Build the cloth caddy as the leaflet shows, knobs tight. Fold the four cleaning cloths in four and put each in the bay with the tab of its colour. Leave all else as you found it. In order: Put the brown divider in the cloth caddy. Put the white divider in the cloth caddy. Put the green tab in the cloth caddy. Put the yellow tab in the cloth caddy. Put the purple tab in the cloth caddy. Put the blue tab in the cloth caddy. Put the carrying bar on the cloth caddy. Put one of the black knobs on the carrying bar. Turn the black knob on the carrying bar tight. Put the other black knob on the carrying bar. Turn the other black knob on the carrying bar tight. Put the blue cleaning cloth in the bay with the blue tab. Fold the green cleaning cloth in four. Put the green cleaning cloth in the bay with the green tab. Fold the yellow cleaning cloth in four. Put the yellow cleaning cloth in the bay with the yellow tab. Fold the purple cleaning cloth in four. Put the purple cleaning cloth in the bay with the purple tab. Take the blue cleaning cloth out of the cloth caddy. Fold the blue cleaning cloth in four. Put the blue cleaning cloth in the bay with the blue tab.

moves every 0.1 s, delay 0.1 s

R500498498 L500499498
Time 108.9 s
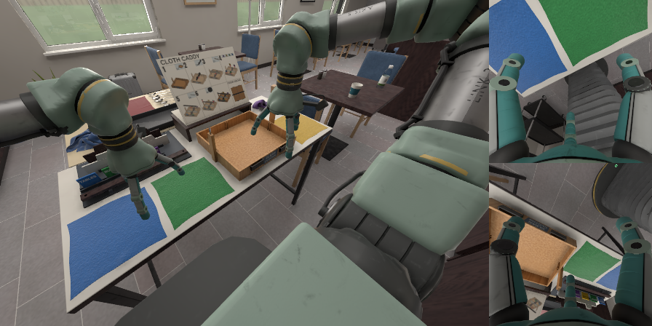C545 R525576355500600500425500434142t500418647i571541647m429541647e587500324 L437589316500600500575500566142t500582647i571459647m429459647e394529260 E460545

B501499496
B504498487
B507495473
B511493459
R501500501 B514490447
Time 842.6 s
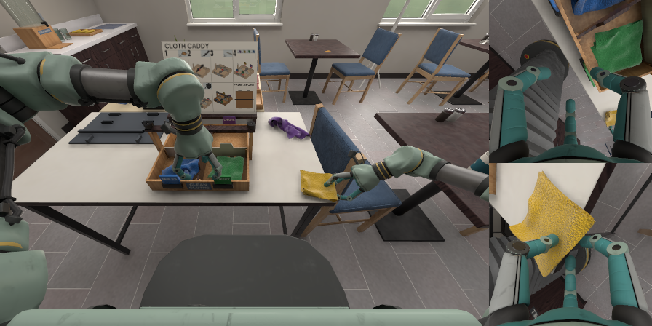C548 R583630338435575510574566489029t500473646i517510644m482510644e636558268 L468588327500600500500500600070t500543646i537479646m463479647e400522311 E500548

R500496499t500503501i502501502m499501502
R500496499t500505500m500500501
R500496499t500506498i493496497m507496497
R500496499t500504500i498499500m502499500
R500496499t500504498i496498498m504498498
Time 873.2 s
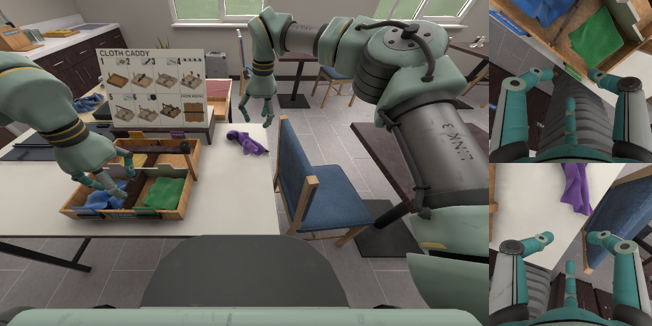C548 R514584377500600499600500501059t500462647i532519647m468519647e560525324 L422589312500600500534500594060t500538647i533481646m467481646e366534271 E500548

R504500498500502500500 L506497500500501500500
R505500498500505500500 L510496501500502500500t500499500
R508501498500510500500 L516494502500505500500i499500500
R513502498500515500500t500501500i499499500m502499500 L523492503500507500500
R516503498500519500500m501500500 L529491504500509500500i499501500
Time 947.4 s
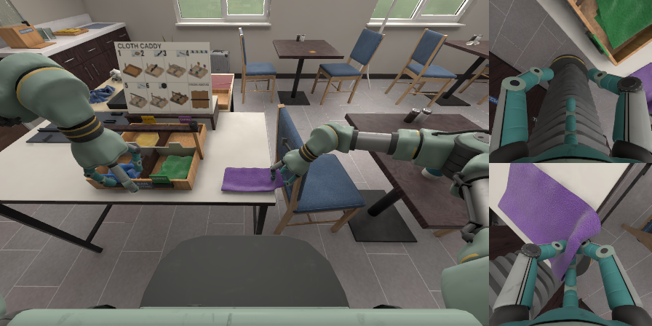C547 R531627347449586500586551500000t500489644i505503641m494504642e615555306 L423586317500600500526500596060t500538646i533481646m467481646e366533276 E500548

R507494498500500499500
R509492498
R510492498500501498500
R510491498500501498500
R510491498500501498500
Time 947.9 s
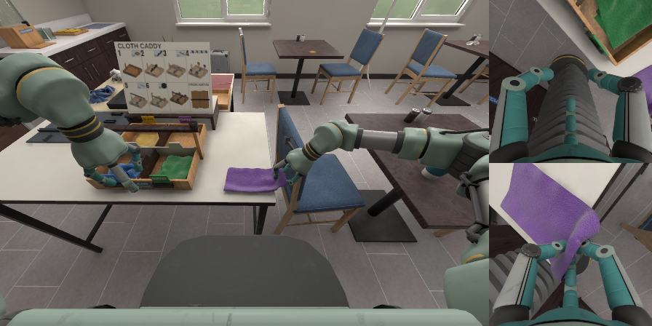C547 R533625347450586500586550499000t500489644i505503641m494504642e616554304 L423586317500600500526500596060t500538646i533481646m467481646e366533276 E500548

R510491498500501498500
R511491497500500498500
R511490497500500497500
R511491497
R511491498500501497500
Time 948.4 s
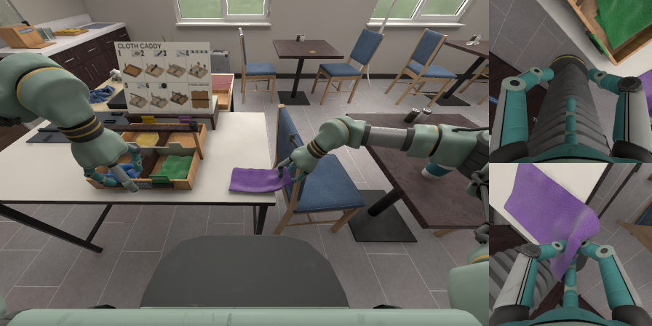C547 R537622346452588500588548499000t500489644i505503641m494504642e618551303 L423586317500600500526500596060t500538646i533481646m467481646e366533276 E500548

R511491498
R511491498500501498500
R511491498500501498500
R511492497500501497500
R511491498
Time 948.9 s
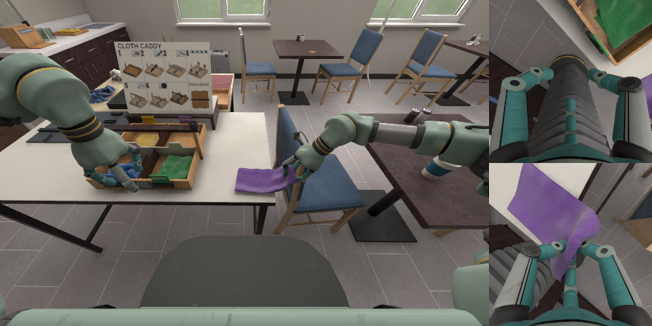C547 R542619346455589501589545497000t500489644i505503641m494504642e620549301 L423586317500600500526500596060t500538646i533481646m467481646e366533276 E500548

R511491498500500497500 L500499499
R511492498
R511492497500500498500
R510493498500501498500
R508494498500501498500
